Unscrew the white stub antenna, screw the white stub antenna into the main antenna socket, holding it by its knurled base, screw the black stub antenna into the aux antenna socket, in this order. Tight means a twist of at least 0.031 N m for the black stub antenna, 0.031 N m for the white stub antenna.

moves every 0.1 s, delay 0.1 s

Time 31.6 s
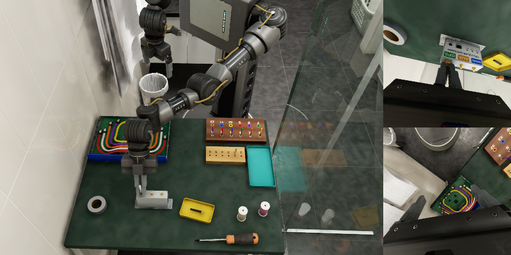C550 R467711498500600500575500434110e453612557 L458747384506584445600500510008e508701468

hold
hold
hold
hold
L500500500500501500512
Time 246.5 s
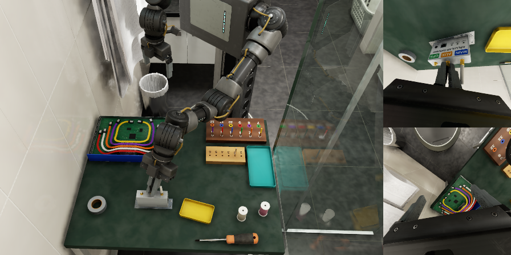C550 R467711498500600500575500434110e453612557 L466747384471585456584500446008e523727466

L500500499500478500500
L501498499500471500500
L502498499501466500500
L503498499500464500500
L502498500500464499500
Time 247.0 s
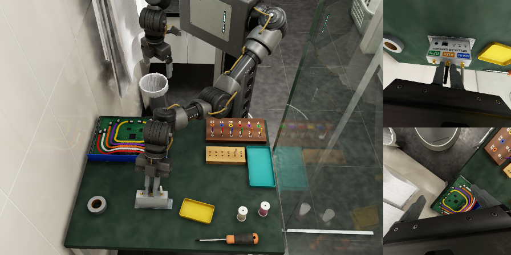C550 R467711498500600500575500434110e453612557 L466747384494585449599501489015e517716465

L501500501500468499500
L499500502500474500500
L499501502500485500500
hold
hold
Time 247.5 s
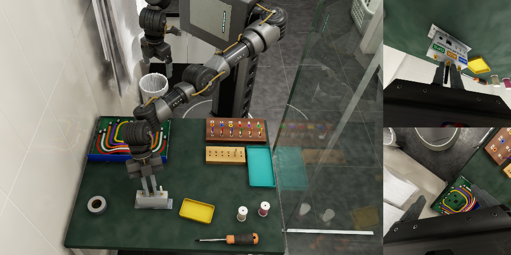C550 R467711498500600500575500434110e453612557 L467747384517585450595500532015e507695467

L500501500
L500501501500500500500
hold
hold
L500500500500501500485
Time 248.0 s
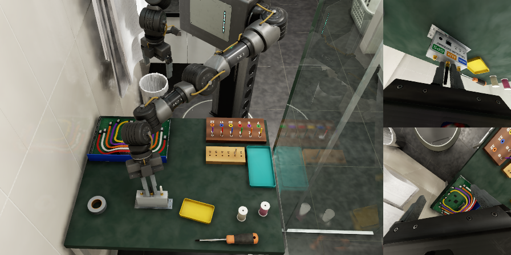C550 R467711498500600500575500434110e453612557 L467748384517585451595500532015e507696468

L500500500500503500500e503510498
L500499500500511500500e509527497
L500499500500521500500
L500499499500530501500e528553491
L500499499500534501500
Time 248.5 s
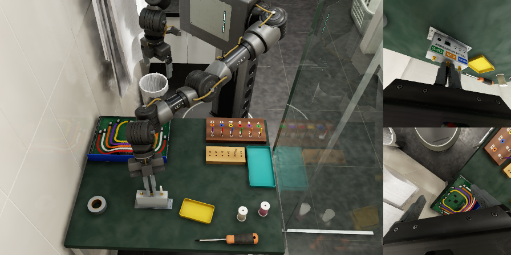C550 R467712498500600500575500434110e453612557 L466748384507586449599500512008e514711466

L500499499499536500500
L499499499499536500500
L499500500499532499500
L499500500498527499500
L499500500499517499500
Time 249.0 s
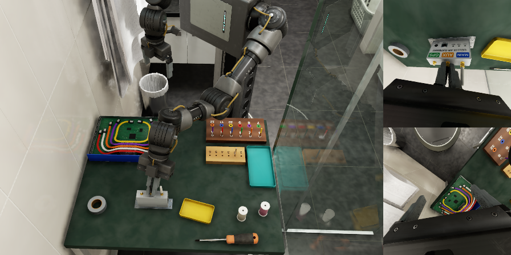C550 R467711498500600500575500434110e453612557 L466748384473585455586501450008e523727466

hold
hold
L499500500499500500500
hold
hold
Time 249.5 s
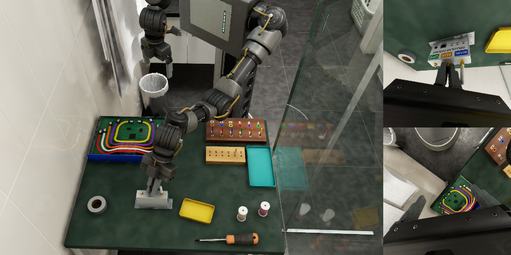C550 R467711498500600500575500434110e453612557 L466748384471585456583500445008e523727466

L499500500500499500510
L499500500500496500507
L500499499500487500500
L501499499500478500500
L502498499500471500500
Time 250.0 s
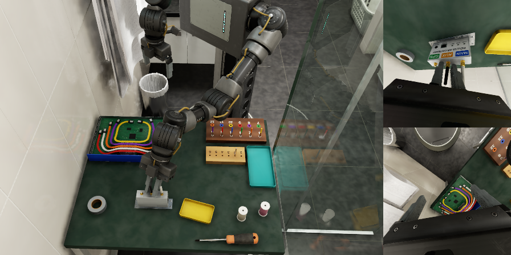C550 R467711498500600500575500434110e453612557 L466747384477585453590500456015e522725465

L502499499500467500500
L502498500500464500500
L503498501500464500500
L501499501500468500500
L499501501500474499500
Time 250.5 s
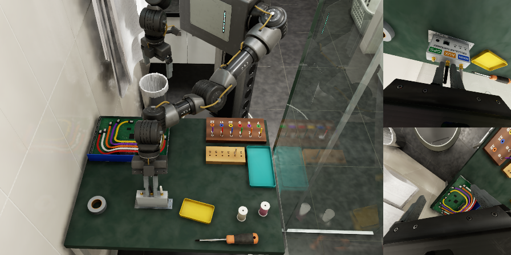C550 R467711498500600500575500434110e453612557 L467747384507585448599500514015e511705466

L499501502500484500500
hold
hold
L500501500
L500501500
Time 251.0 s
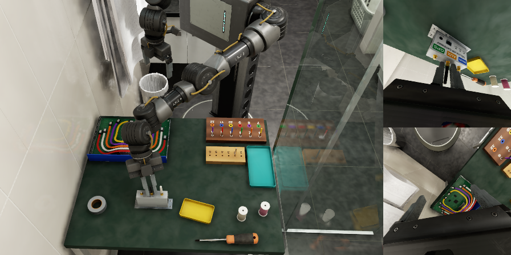C550 R467711498500600500575500434110e453612557 L467747384517585451595500533015e507695468

hold
hold
L500500500500501500485e501504499
L500500500500503499500e504511498
L500500500500512499500
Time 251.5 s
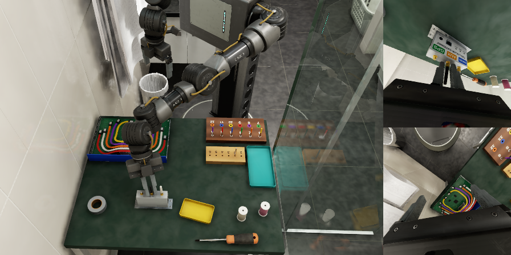C550 R467711498500600500575500434110e453612557 L466748384516585450595500531011e508697467

L500499500500521500500
L500499499500529501500e528553492
L500499499500534501500
L500499499499537500500
L500499499499536499500
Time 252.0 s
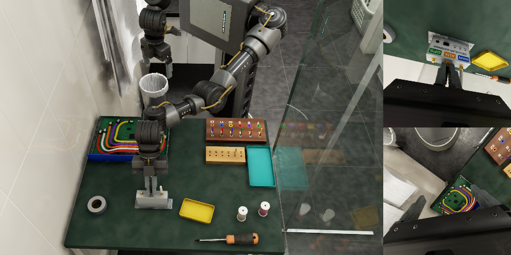C550 R467711498500600500575500434110e453612557 L466748384492586449599501486008e520721465

L499500500499532499500
L499500500499526499500
L499500500499516499500
L499500500499507500500
hold
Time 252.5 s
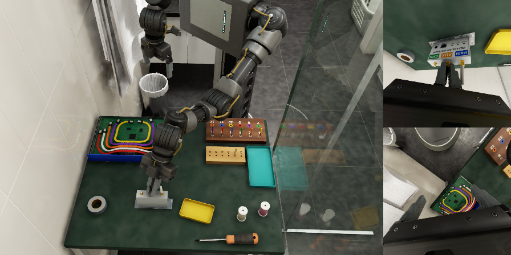C550 R467711498500600500575500434110e453612557 L466748384471585457583501445008e523727466

hold
L499500500500499500510
L500500500500496500507
L500499500499487500500
L501499499500478500500
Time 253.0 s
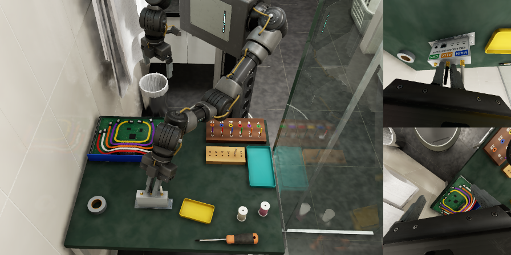C550 R467711498500600500575500434110e453612557 L466748384474585454587500451015e523727466

L501498499500471500500
L502498499500466500500
L503498500500464499500
L503499500500464499500
L501500501500469500500
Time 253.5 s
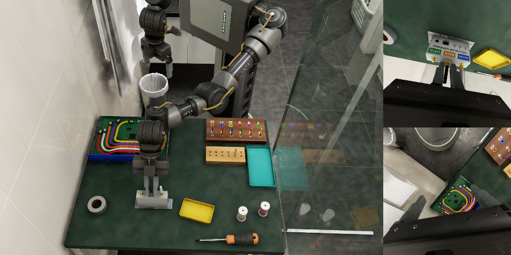C550 R467711498500600500575500434110e453612557 L467747383507585448599500514015e514710465

L499501502500474500500e476448508
L499501502500484500500
hold
hold
hold
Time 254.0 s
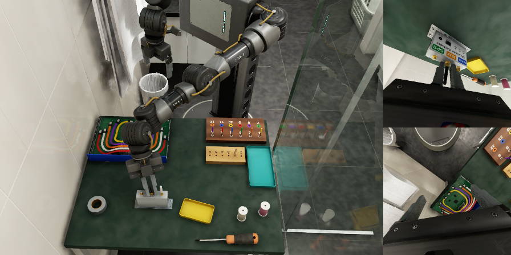C550 R467711498500600500575500434110e453612557 L467748384517585451595500532015e507696467

hold
L500500500500501500485
L500500500500503500500e504510498
L500499500500512500500e511529497
L500499500500522500500
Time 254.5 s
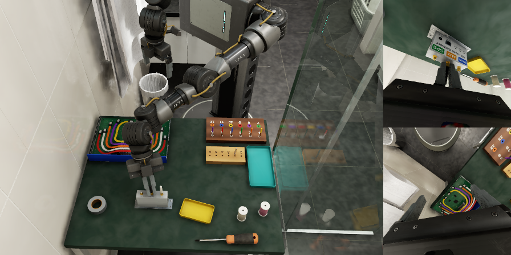C550 R467711498500600500575500434110e453612557 L467748384514585450597500526008e509702467

L500499500500530500500e530553491
L500499499500535500500
L500499499500537500500
L500500500499536500500
L499500500498532500500
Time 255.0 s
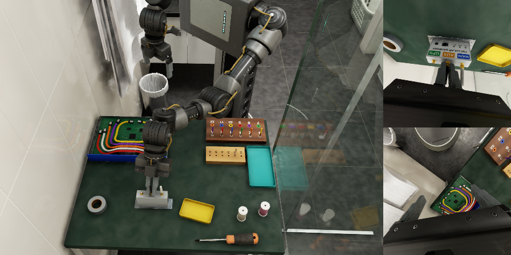C550 R467711498500600500575500434110e453612557 L466748384479585453592501461008e523724465

L499500501499526499500
L499500501499515499500
hold
hold
L500500500500499500510
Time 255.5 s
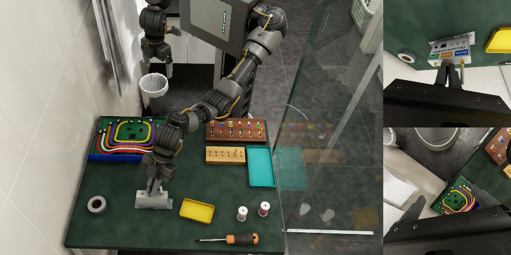C550 R467711498500600500575500434110e453612557 L466748384471585456584500445008e524728466

L500500500500496500507
L500500500500488500500
L501499499500479500500
L501498499500471500500
L502498499500466499500
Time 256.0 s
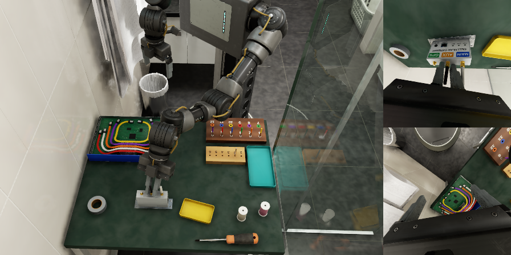C550 R467711498500600500575500434110e453612557 L466747384484585450595500469015e523724464

L502498500500463499500
L503498500500464500500
L501499501500468500500
L499501502500474500500e474448509
L499501502500485500500
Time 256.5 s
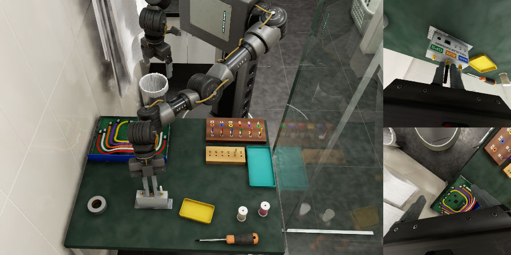C550 R467711498500600500575500434110e453612557 L466747384516585450595500530015e509700467

L500501501500494500500
L500501500
hold
hold
L500500500500501500485
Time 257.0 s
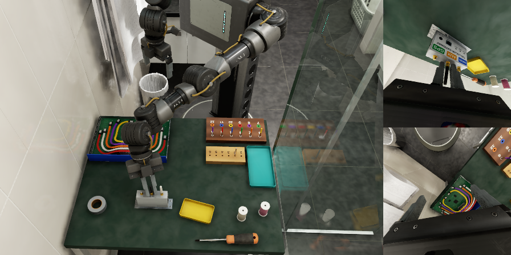C550 R467711498500600500575500434110e453612557 L466748384517585450594500533015e508697467

L500500500500504500500e505513498
L500499500500513500500e513532495
L500500500500523500500e524549492
L500499500500530500500
L500499499500535500500
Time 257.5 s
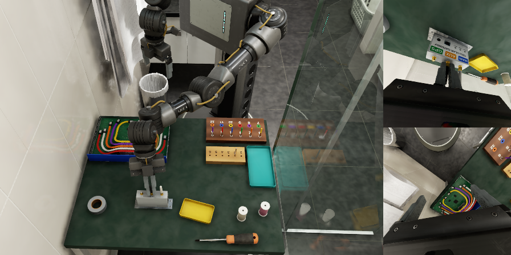C550 R467712497500600500575500434110e453612557 L466747384503586448600500505008e516714464

L500500499500536500500
L500500500499536500500
L499500500499532499500
L499500501499526499500
L499501500499515499500
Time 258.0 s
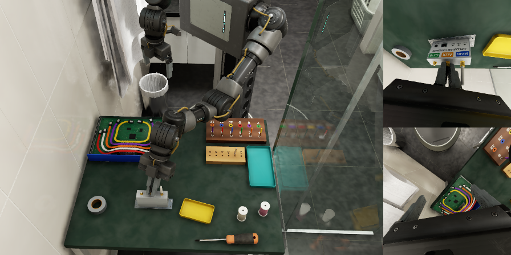C550 R467711498500600500575500434110e453612557 L466747384473585456586501449008e524727466

hold
hold
L500501500500501500500
hold
hold
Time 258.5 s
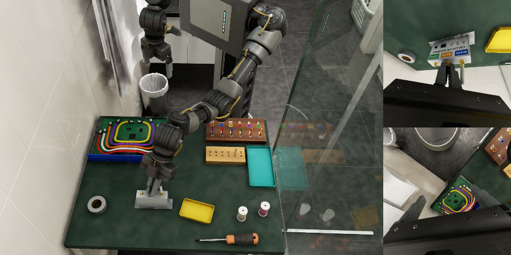C550 R467711498500600500575500434110e453612557 L466747384471585457583500445008e524728466

L500500500500499500510
L500500500500496500507
L500500500500488500500
L501499499500478500500
L501498499500470500500
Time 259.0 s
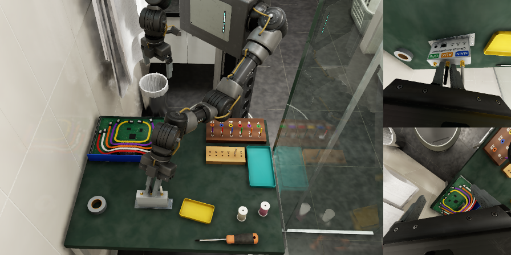C550 R467711498500600500575500434110e453612557 L466748384479585452591500459015e524726465

L502498499500466500500
L501500500500468500500
L500500501500473500500
L500500501500484499500
hold
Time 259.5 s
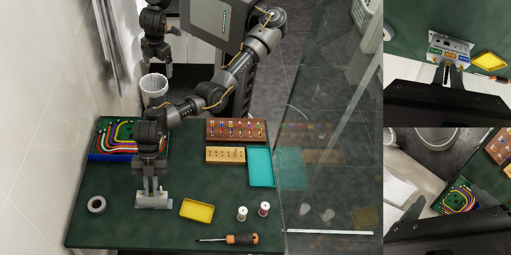C550 R467711498500600500575500434110e453612557 L466748384504585448600500507015e515712465

hold
L500500500
hold
L500500501500500500485
hold
hold
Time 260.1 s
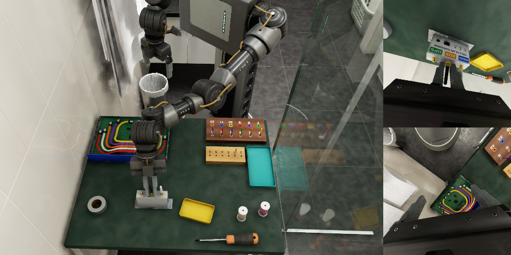C550 R467711498500600500575500434110e453612557 L466748384505585448600500508015e515712465

hold
hold
hold
L499500500500504501500
L499500500500510501500
L500499499500516500500
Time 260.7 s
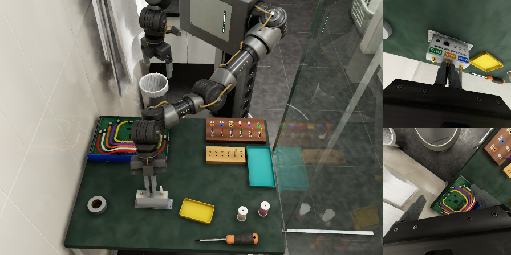C550 R467711498500600500575500434110e453612557 L466748384502585448600500505008e517715464

L500499499500520500500
L500499499499521500500
L499499500499521500500
L499500500499520499500
L499500500499518499500
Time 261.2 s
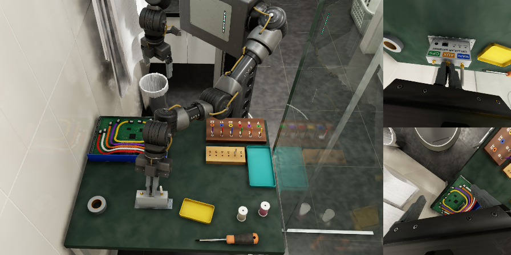C550 R467711498500600500575500434110e453612557 L466748384484585451596501471008e523725464

L499500500500513500500
L499500500500506500500
hold
hold
L500500500500501500510
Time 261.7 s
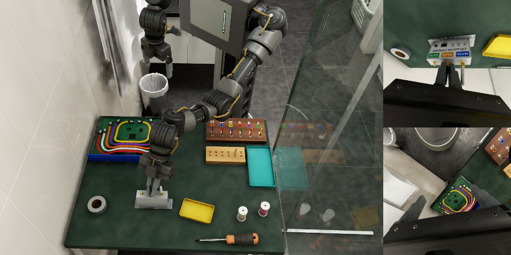C550 R467711498500600500575500434110e453612557 L466748384477585453590500457008e524726465

L500500500500501500508
L500500500500500500500
hold
L500495501500494500500
L500487501500485500500
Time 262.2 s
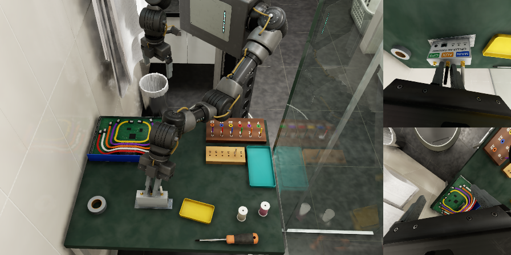C550 R467711498500600500575500434110e453612557 L466747384478585453591501459016e524726465

L501477501499480500500
L502467503498480500500
L502458507497484500500
L501450511495488501500
L501452513494492501500
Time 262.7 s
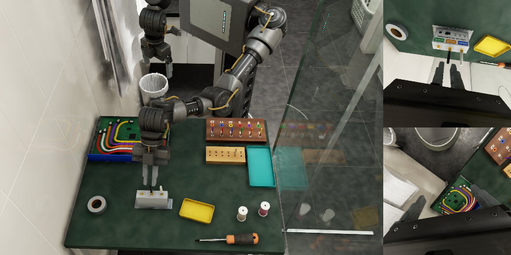C550 R467711498500600500575500434110e453612557 L466729387493583444599500488016e523714459

L502460512494495500500
L501475508496498500500
L500488504
hold
hold
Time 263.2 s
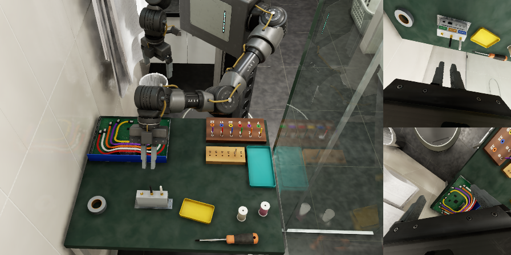C550 R467711498500600500575500434110e453612557 L466717390495579439600500493016e525710456

hold
hold
hold
hold
hold
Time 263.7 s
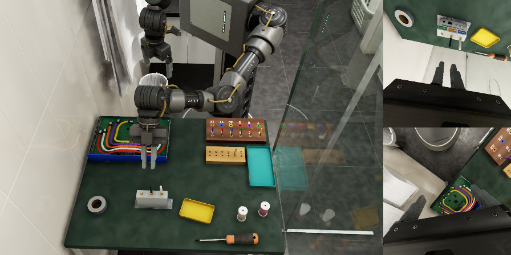C550 R467711498500600500575500434110e453612557 L466717390495579439600500493016e525710456

hold
hold
hold
hold
hold
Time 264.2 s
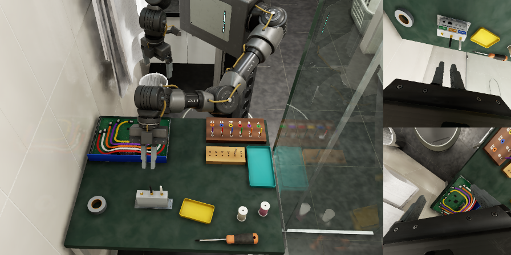C550 R467711498500600500575500434110e453612557 L466717390495579439600500493016e525710456

done
